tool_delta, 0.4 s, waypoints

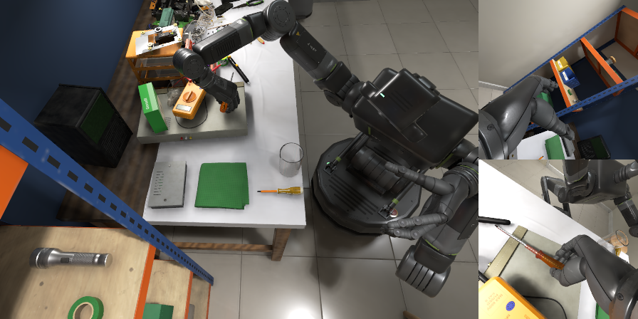R -99 697 646, -14 98 16, 99 15 -5, 14, tips 17 32 124, 21 62 126, 4 61 125, -12 60 122, -28 57 110. L 251 482 195, -97 -5 22, 22 -8 97, 96, tips 15 12 123, 21 -106 124, 4 -106 125, -13 -107 122, -28 -104 102. Camera 1530, -6 86 51, 100 7 0

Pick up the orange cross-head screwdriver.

R456502450521492510486t503542477i499471486m500489495r501494498l500500500 L500500499500500500500
